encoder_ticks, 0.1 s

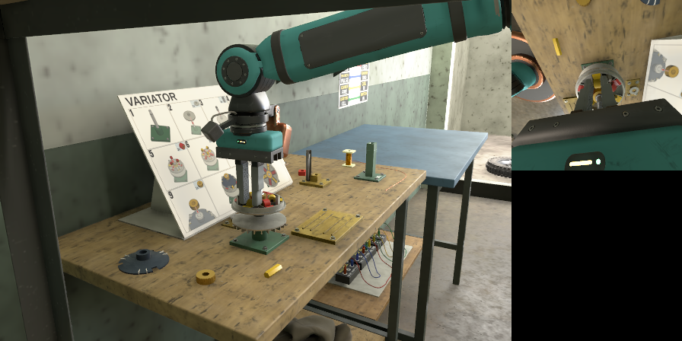R joints 15 -4 109 0 76 95, 585 -144 100, 0 0 -100, 94 -35 0, 15. Camera 455 563 344, 16 -95 -26, -99 -16 -2
2224,1998,3284,2049,2911,3128,15

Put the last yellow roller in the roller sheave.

2218,1994,3253,2043,2939,3115,15
